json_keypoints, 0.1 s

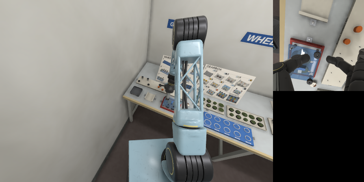R 648 -140 53, 1 -1 -100, 95 -30 1, 48, tips 0 -38 161, 30 125 157, 0 33 160, -30 122 160. Base. Camera 16 199 931, 63 -3 -78, -5 -100 0
{"arm": {"points": [646.7, -139.3, 172.9, 615.5, -130.0, 52.6, 680.4, -150.1, 53.3], "thumb": [0.0, -38.1, 160.7], "index": [30.3, 124.5, 157.2], "middle": [0.0, 33.1, 160.1], "ring": [-30.3, 121.7, 159.7]}, "base": [0.0, 0.0, 0.000]}

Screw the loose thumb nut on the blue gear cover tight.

{"arm": {"points": [644.7, -139.3, 162.8, 615.1, -135.7, 42.5, 676.9, -144.1, 43.2], "thumb": [0.0, -36.8, 158.2], "index": [30.3, 123.7, 157.9], "middle": [0.0, 28.1, 160.1], "ring": [-30.3, 124.6, 156.9]}}
